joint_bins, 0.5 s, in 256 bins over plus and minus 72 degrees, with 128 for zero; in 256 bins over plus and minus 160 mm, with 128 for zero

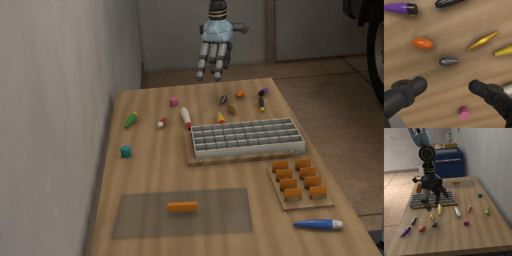R joints 64 57 11 108 -34 19 -67, 398 -507 124, -2 -2 -100, 74 67 -3, 61, tips 0 -43 168, 30 125 157, 0 41 170, -30 124 157. Torso joints 803. Camera 1320 1208 723, -39 -84 -38, -89 45 -7

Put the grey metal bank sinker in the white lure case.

125 141 124 121 125 121 128 102 128 128 128 128 128 128 128 128 128 128 128 128 128
